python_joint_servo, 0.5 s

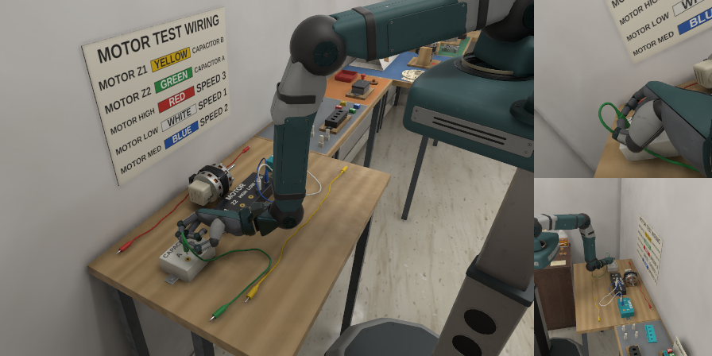R joints -51 93 86 -77 74, 418 497 922, 2 95 -33, 100 1 9, 1, tips 17 35 106, 18 57 108, 6 45 63. Torso joints 891. Camera -113 794 1492, 57 -60 -56, -72 -69 0
arm.servo_j([-0.886, 1.623, 1.498, -1.344, 1.292])
arm.gripper.move(0.001)
arm.move_thumb(0.017, 0.035, 0.106)
arm.move_index(0.018, 0.057, 0.108)
arm.move_middle(0.006, 0.045, 0.063)
torso.move(0.891)

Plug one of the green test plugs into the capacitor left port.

arm.servo_j([-0.886, 1.661, 1.452, -1.328, 1.352])
arm.gripper.move(0.000)
arm.move_thumb(0.018, 0.041, 0.103)
arm.move_index(0.019, 0.051, 0.105)
arm.move_middle(0.006, 0.044, 0.063)
